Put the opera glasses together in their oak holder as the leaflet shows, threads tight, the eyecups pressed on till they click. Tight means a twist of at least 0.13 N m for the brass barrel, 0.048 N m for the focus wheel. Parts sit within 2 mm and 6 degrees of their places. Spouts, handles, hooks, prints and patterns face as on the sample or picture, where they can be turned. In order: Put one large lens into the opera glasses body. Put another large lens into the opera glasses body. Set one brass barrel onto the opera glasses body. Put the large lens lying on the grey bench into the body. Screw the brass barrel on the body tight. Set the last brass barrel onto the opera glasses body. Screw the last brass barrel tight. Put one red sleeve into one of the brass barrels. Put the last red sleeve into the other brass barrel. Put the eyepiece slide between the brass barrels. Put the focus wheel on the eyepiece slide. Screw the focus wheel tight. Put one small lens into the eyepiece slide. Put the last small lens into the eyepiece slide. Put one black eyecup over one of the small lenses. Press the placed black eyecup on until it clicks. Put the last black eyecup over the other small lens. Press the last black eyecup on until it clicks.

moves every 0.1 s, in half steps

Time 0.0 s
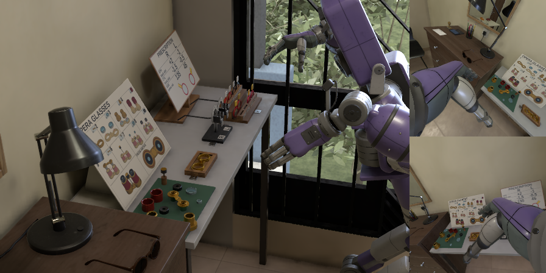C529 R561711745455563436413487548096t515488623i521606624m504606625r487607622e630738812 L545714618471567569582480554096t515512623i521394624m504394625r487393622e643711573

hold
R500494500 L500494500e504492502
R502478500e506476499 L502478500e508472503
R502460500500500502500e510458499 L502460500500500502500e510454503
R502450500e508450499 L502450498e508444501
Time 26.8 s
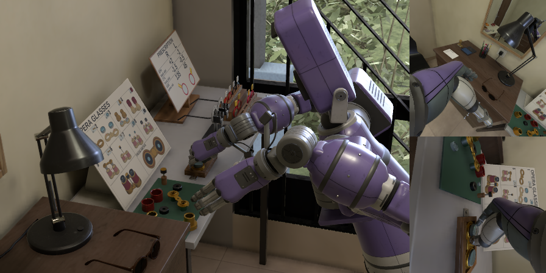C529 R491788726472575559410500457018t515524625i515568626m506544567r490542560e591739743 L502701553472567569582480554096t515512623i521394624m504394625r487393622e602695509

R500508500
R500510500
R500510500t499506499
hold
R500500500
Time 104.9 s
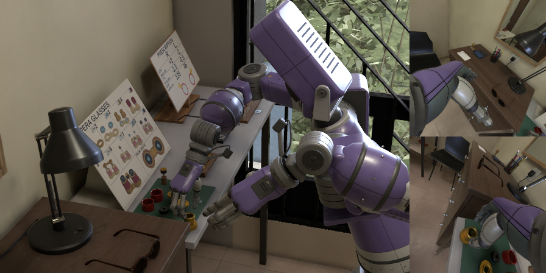C529 R484781648500600500436500424041t515518625i524575625m507575625r490540566e537719730 L507701541462567564574480565096t515512623i521394624m504394625r487393622e612694511

R502534499
R500526500
R500516500
hold
R500502500
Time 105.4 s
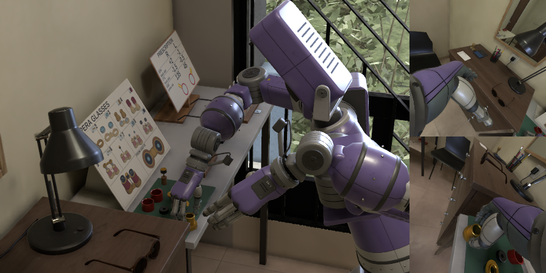C529 R484786648500600500436500424041t515518625i524575625m507575625r490540566e537722729 L507701541462567564574480565096t515512623i521394624m504394625r487393622e612694511

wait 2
Rt500506500i500495500m500495500
hold
Rt500506500i500495500m500495500
Rt500505500i500495500m500495500
Rt500505500i500495500m500495500
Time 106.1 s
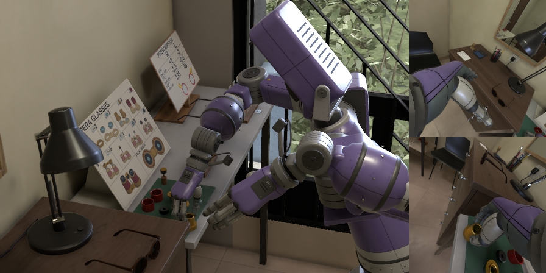C529 R484786648500600500436500424029t515525625i524569625m507569625r490540566e537722730 L507701541462567564574480565096t515512623i521394624m504394625r487393622e612694511

Rt500506500i500495500m500495500
Rt500504499i500498500m500498500
Rt501512497i499495499m499495498r500500498
Rt502520494i498492497m499492496r500500497
Rt502522493i498490497m499491496
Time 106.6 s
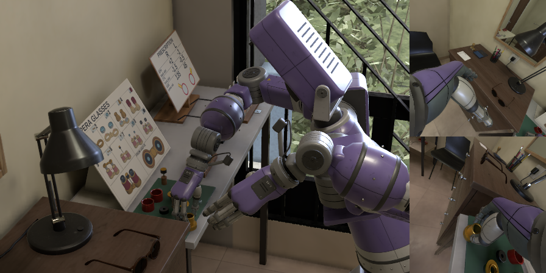C529 R484786648500600500436500424024t515527625i523567625m506566625r490540563e537722730 L507701541462567564574480565096t515512623i521394624m504394625r487393622e612694511

R501494502500498500500t502522493i499488497m500490496r500500497
R499482503i499488497r500500497e502486504
R501466517500494500500e509472509
R503454540500486500500r500501497
R507456572500474500500
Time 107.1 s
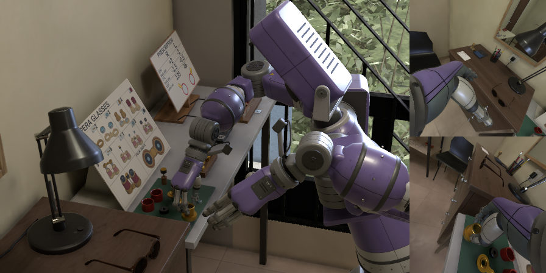C529 R484779654500600500441500419023t516528624i524567626m506566625r490541559e540718732 L507701541462567564574480564096t515512623i521394624m504394625r487393622e612694511

R508466598500462500500
R510476617500454500500t501521494r500501498
R511486620500452500500
R512492622500452500500
R511496625501452497500t501521493r500501499e525504511
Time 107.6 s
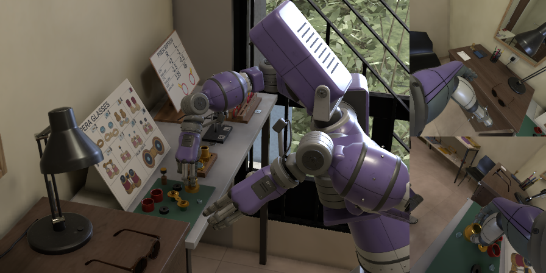C529 R487774683499600500477499403024t515528625i524566626m506566625r490542557e554718740 L507701541462567564574480564096t515512623i521394624m504394625r487393622e612694511

R511500625501452497500e511500506
R510502623502452499500e503500501
R513506624502452499500e492504497
R511504625502452499500e478502490
R512512616501456497500e472504487
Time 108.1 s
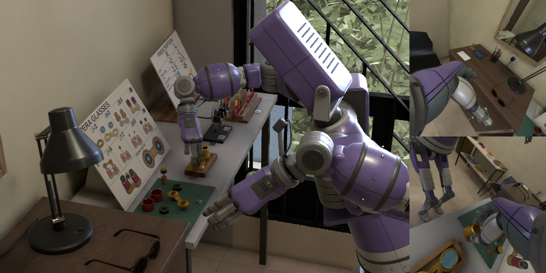C529 R490775714500600499518499402023t515528624i524566626m506566625r490543556e554718740 L507701542462567564574480565096t515512623i521394624m504394625r487393622e612694511

R509516600502462499500
R508522574504470498500
R504524542504482498500
R502522519
hold
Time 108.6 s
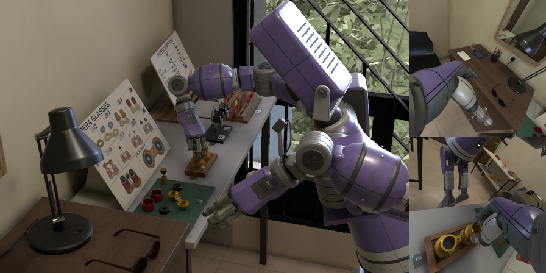C529 R491780727500600500535500406023t515528624i524566626m506566625r490543556e549720738 L507701541462567564574480565096t515512623i521394624m504394625r487393622e612694511

hold
hold
hold
R500502500
R500504500
R501508502
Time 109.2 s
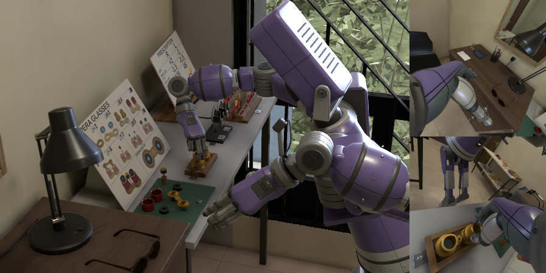C529 R491780727500600500535500406023t515528624i524566626m506566625r490543556e549721738 L507701541462567564574480565096t515512623i521394624m504394625r487393622e612694511

R501510502
R500510500
R500510500
R500510500
R500510500
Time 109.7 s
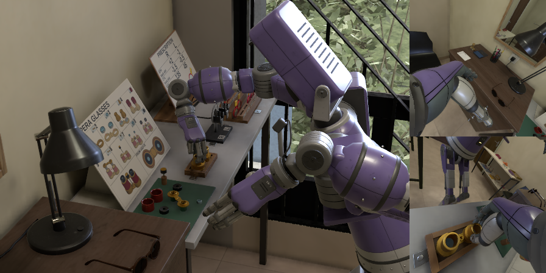C529 R491783727500600500535500406024t515528624i524566626m506566625r490543556e548722737 L507701541462567564574480565096t515512623i521394624m504394625r487393622e612694511

hold
R500500500
hold
hold
R500500500
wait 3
R500500500500524500500
R500502500500556500500
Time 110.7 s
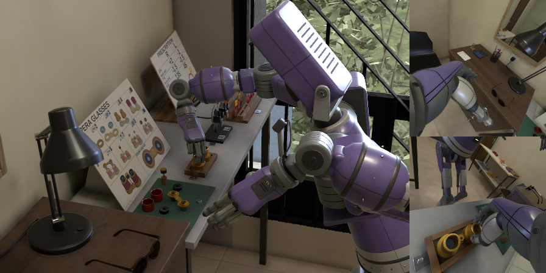C529 R491783727501600500524500403024t515528624i524566626m506566625r490543556e549722738 L507701541462567564574480564096t515512623i521394624m504394625r487393622e612694511

R501504502501586502500
R501502502501600502500
R501502502500608500500t503521494i498488496m500491497
R501504502500610500500
R501504502500612500500
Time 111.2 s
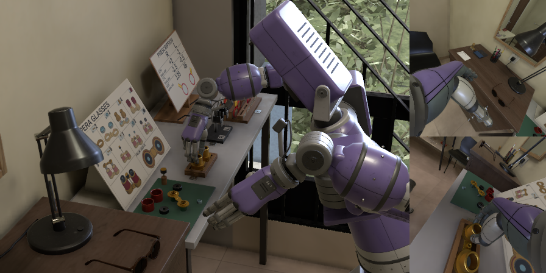C529 R491783728501600501440501420024t515527625i524566625m507566625r490543556e572721746 L507701541462567564574480564096t515512623i521394624m504394625r487393622e612694511

R503504501501614502500
R503504501503610503500
R503506503508600503500
R503506501508598503500
R502504499501612502500
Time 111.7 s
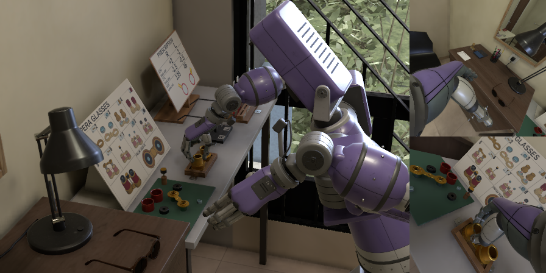C529 R491783728501600504400501499024t515528625i524566625m507566625r490543556e585718747 L507701541462567564574480564096t515512623i521394624m504394625r487393622e612694511

R501504497495624503500
R499504498495626504500
R498504501499616503500
R498504501502614499500
R498502501502614499500
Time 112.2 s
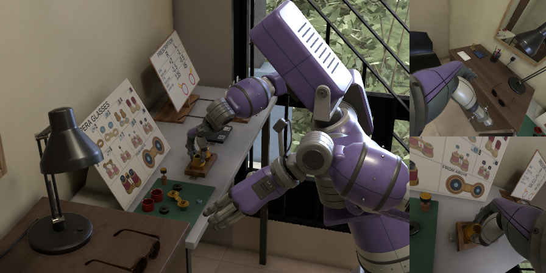C529 R491783727500600499449501586024t514527625i524566625m507566625r490543556e571723746 L508701541462567564574480565096t515512623i521394624m504394625r487393622e612694511

R500504500504610498500
R500504500504606498500
R499502498501582497500t504522493
R499502498501556497500
R500502500501540497500
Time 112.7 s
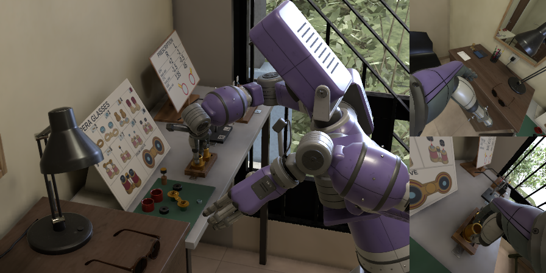C529 R491783727500600500519500598024t515528625i524566625m507566625r490543556e553730738 L507701541462567564574480565096t515512623i521394624m504394625r487393622e612694511

R500502500502536499500
R500502500502536499500
R500502500500536500500
R500502500499552498500
R500500500500578500500
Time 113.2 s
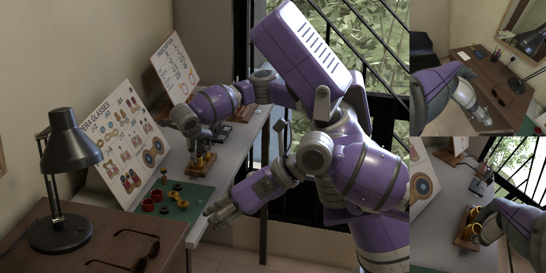C529 R491783727500600500555500584024t515528625i524566625m507566625r490543556e546726735 L508701541462567564574480565096t515512623i521394624m504394625r487393622e612694511

R500500500502572499500
R500500500502536499500
R500500500
hold
R500500500500500500500t503521494
Rt501510498i499494499m500496499
R500500500497498499500t500499500i500501500m500500501
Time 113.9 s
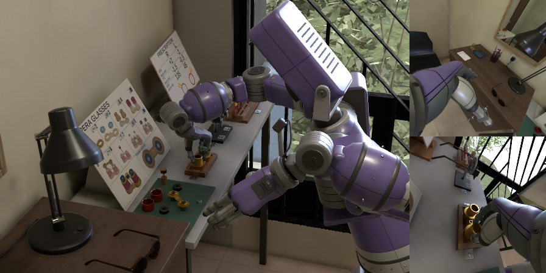C529 R491783727500600501574499568024t516527625i524566625m507566625r490543556e541722732 L507701541462567564574480565096t515512623i521394624m504394625r487393622e612694511

R501500502m500501500e501488502
R501498502500496500500t500499500i500501500m500502500e498482501
R498498501500478500500t500499500i500502500m500502499e504474505
R498498501500450500500t500497500i500504500m500504500e517464514
R500500500500420500500t500496500m500504500r500499504
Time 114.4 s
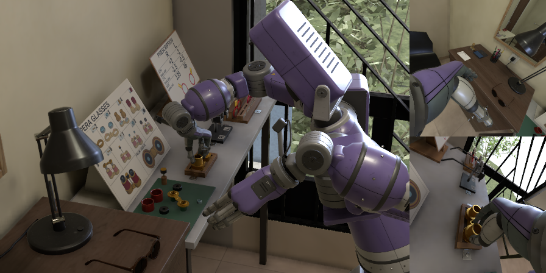C529 R491783728501600500561500579030t516524625i524570625m507569625r490543556e542717733 L507701541462567564574480565096t515512623i521394624m504394625r487393622e612694511

R503500501500398500500t500497500r500499505e550476532
R502500499498386501500r500499505
R500500500498386501500i499500500r500499505
R500502500498384501500r500499505
R500500500500386500500
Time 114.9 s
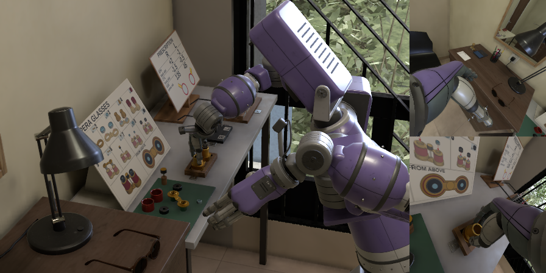C529 R491783727501600500469500595036t515521625i524572625m507572626r490541564e560714743 L507701541462567564574480564096t515512623i521394624m504394625r487393622e612694511

R500500500498386501500t500501500
R501498502498382501500
R501498502498390501500
R501500502498400501500
R499500503498410501500
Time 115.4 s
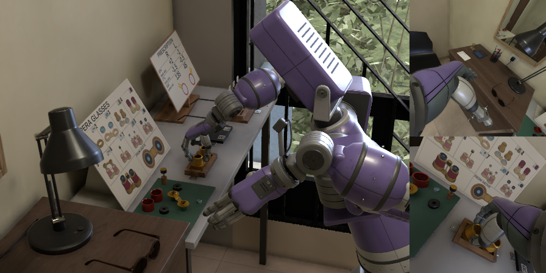C529 R491783727502600501404502528035t516522625i524572625m507572626r490541566e582716747 L508701541462567564574480564096t515512623i521394624m504394625r487393622e612694511

R500500504498416501500
R499500503496422502500
R499500503498426501500
R497500503498424501500e474492501
R498500501500422500500
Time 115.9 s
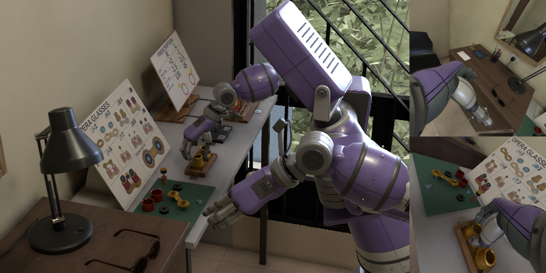C529 R492784728502600500408502461035t516522625i524572625m507572626r490541566e583715747 L507701541462567564574480564096t515512623i521394624m504394625r487393622e612694511

R498498501501416502500
R499500498498404501500
R499498498498392501500
R498500496498382501500
R499500498500382500500
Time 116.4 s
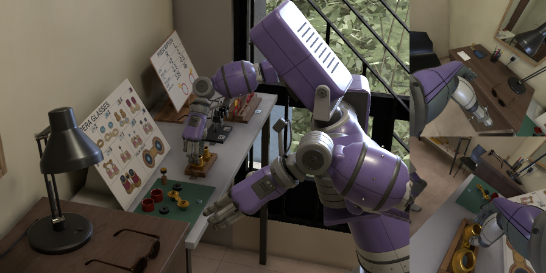C529 R491783728500600500471500404035t516522625i524572625m507572626r490541566e565716744 L507701542462567564574480565096t515512623i521394624m504394625r487393622e612694511

R499500498499392498500
R500500500499404498500
R500500500502440499500
R503502501502476499500
hold
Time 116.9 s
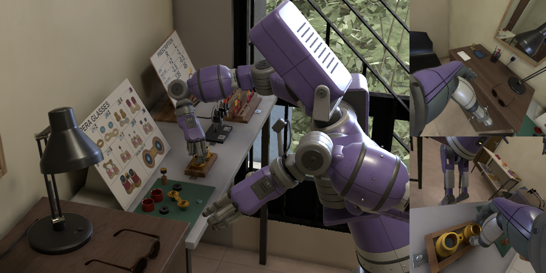C529 R491783727500600499535499406035t516522625i524572625m507572626r490541566e548719737 L507701541462567564574480565096t515512623i521394624m504394625r487393622e612694511

hold
Rt499504500i500497500m499497500
R497500499502502499500t499506500i500495500m499494500
Rt500506500i500495500
R500500500503502501500t500501500i500495500m500494500
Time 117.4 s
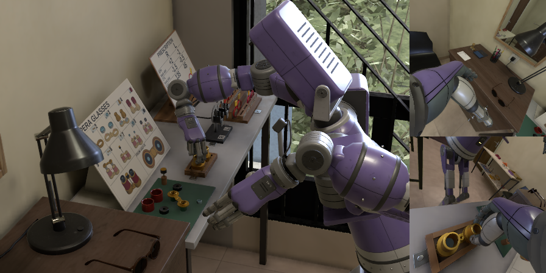C529 R491783727501600500534500406027t515526625i524568626m506567626r490541566e547719737 L507701541462567564574480565096t515512623i521394624m504394625r487393622e612694511

R500502500501508502500t500503499i500499500m500499500
R500502500500534500500t501510497i500496499m500496498r500500499
R501504502500562500500t501519495i499494498m500494497r500500497
R501504502500588500500t502523493i499491497m500491496
R501504502501604502500r500500497
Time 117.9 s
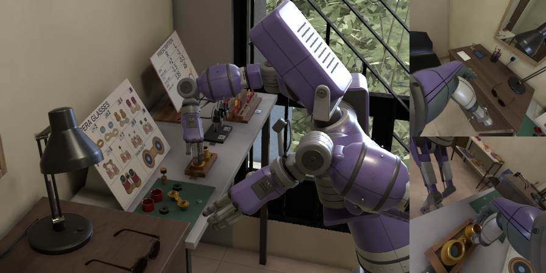C529 R491784728501600501496501400024t514528624i524567625m506566625r490541563e558719742 L507701541462567564574480564096t515512623i521394624m504394625r487393622e612694511

R500502500500610500500i498490498m500490497r500500497
R500504500500612500500t503520494
R501504502501612502500r500501497
R503504501501612502500
R503506501504604505500
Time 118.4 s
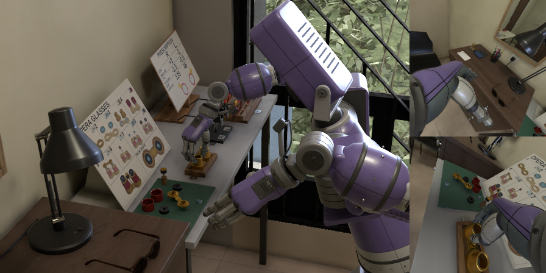C529 R491784728501600501416502446023t515528624i524567626m506566625r490542559e581717747 L508701541462567564574480564096t515512623i521394624m504394625r487393622e612694511

R503506503511596504500i499490497r500501497
R503506503510598502500
R500504500500616500500
R497504499492628502500
R497504499495626504500
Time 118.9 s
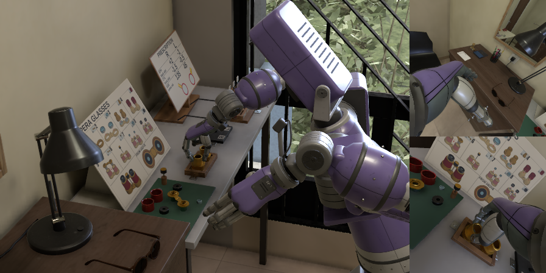C529 R491784727502600502404501526023t515528624i524566625m507566625r490543556e581717747 L507701541462567564574480565096t515512623i521394624m504394625r487393622e612694511

R498506501499618503500
R498504501502616499500
R499504503504602498500
R499504503504572498500
R499502503502552499500
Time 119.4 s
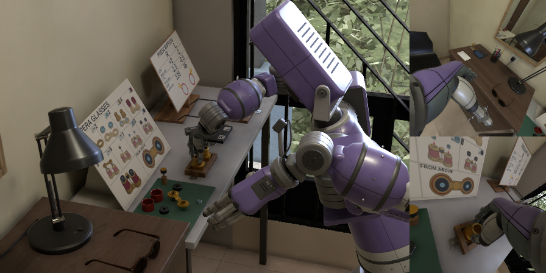C529 R491784727499600500471500596023t515528624i524566625m506566625r490543556e562722743 L507701541462567564574480565096t515512623i521394624m504394625r487393622e612694511

R499504503501540497500
R499502503501538497500
R499502503501538497500
R501504502501536497500
R501502502501536497500t504521493m499491496r500501499
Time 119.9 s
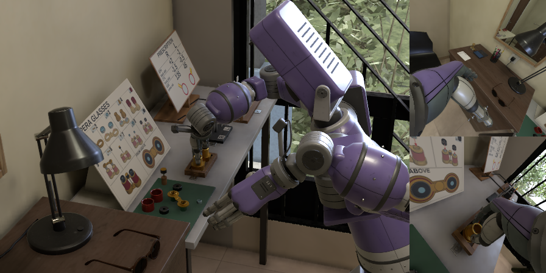C529 R491784727500600500504500600023t514528624i524566625m506566625r490543556e554724740 L507701541462567564574480565096t515512623i521394624m504394625r487393622e612694511

R501502502501538497500
R499502503502538499500
R498502501502538499500
R500502500502536499500
R501502502499536498500
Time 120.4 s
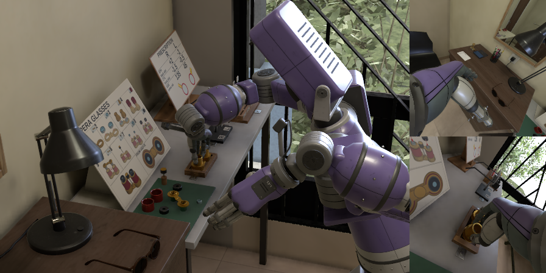C529 R491784727500600501535500594023t515528624i524566625m506565625r490544555e548727736 L508701541462567564574480565096t515512623i521394624m504394625r487393622e612694511

R501502502499548498500
R501502502499572498500
R500502500502568499500
R500502500502540499500
hold
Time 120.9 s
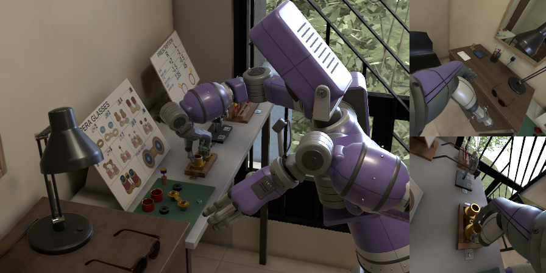C529 R491784727500600501574499568023t516528624i524566625m506565625r490544555e541723732 L507701541462567564574480565096t515512623i521394624m504394625r487393622e612694511

R501502502
hold
R500500500t501511498i499495499m500496499
R501500502500498500500t500499500i500499500m500499500
R501500502500496500500i500501500m500501500e501488502
R501498502t500499500i500502500m500502500e501484502
R498498501500480500500t500499500i500503500m500503500e504476505
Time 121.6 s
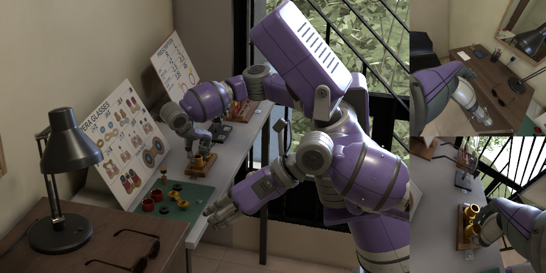C529 R491784728500600501573499568027t516525625i524567625m506566625r490544555e541721732 L507701541462567564574480565096t515512623i521394624m504394625r487393622e612694511

R498498501500452500500t500498500i500503500m500503500e515466513
R500498500498422501500t500497500i500503500m500503500
R502500499497400499500r500499501e547474531
R500500500500390500500r500498505
R500500500500386500500m500501500
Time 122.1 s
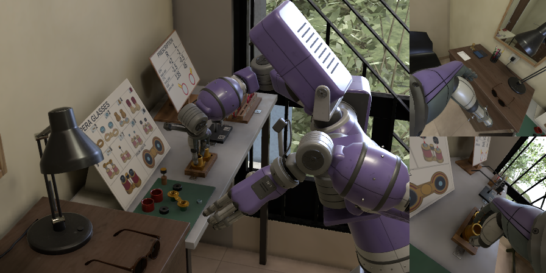C529 R491783728500600500512500599034t516522625i524571625m506570625r490542557e550714738 L507701541462567564574480564096t515512623i521394624m504394625r487393622e612694511

R500500500500384500500i499500500m501501500r500499505
R503500501498382501500t499500500r500499505
R503500501498386501500r500499505
R501500502498386501500r500499504
R498498501500388500500
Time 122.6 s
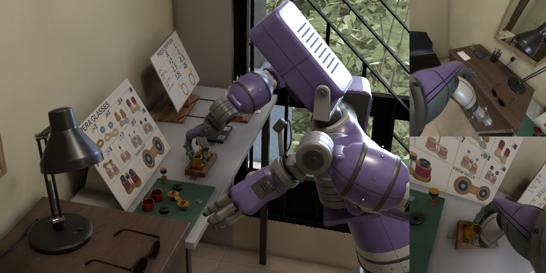C529 R491784727501600500422501563034t515522625i524571625m507571625r490540565e575715747 L507701541462567564574480564096t515512623i521394624m504394625r487393622e612694511

R499500503498398501500
R501500502498406501500
R499500503498416501500
R497498503498422501500
R497498503498426501500
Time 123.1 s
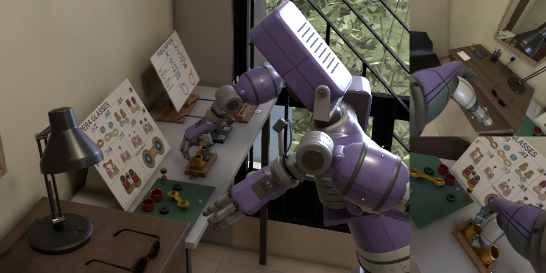C529 R491784727501600501401501487034t515522625i524571625m507571625r490540566e585716747 L507701541462567564574480564096t515512623i521394624m504394625r487393622e612694511

R499500503498424501500e478492501
R499500503500424500500
R498498501500420500500
R499500498500408500500
R499500498498396501500
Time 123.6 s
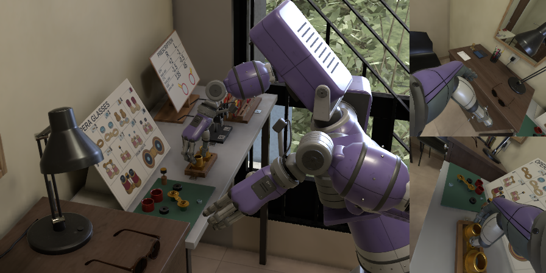C529 R491783728501600501432501426034t515522625i524571625m507571625r490540566e575715747 L507701541462567564574480565096t515512623i521394624m504394625r487393622e612694511

R499500498498384501500
R499500498498382501500
R499500498500388500500
R500500500502398499500
R500500500501432497500
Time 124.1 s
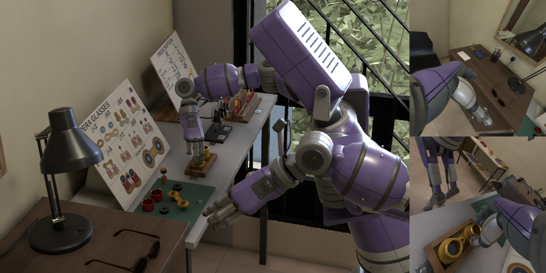C529 R491783728499600499522500402034t515522625i524571625m507571625r490540566e551718739 L507701541462567564574480565096t515512623i521394624m504394625r487393622e612694511

R500502500501468497500e467498482
hold
hold
Rt500503500i500498500m500498500
Rt500506500i500495500m500495500
